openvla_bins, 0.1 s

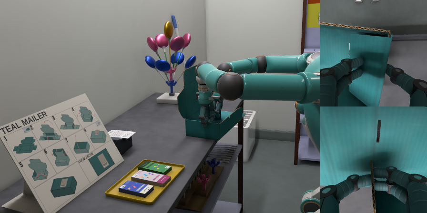R 276 50 1820, -12 94 30, -41 23 -88, 0, tips 0 -10 129, 12 5 130, -12 5 130. L 203 69 1601, 9 94 32, -44 33 -84, 37, tips 0 27 144, 12 -26 145, -12 -28 145. Base. Camera 593, -6 -96 -28

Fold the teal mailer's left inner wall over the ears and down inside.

128 128 128 128 128 128 0 128 128 128 128 128 128 128 128 128 128 132 130 134 130 125 48 128 152 137 128 108 134 128 109 134 128 128 128
